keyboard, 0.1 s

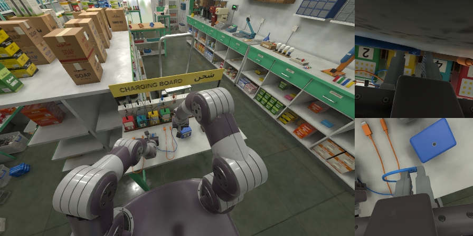R 16 624 470, -1 95 30, 100 0 6, 12. L -187 755 501, -12 48 87, -99 0 -14, 29. Base. Camera 773, 0 74 67, 100 0 0

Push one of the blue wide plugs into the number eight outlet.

R> x12
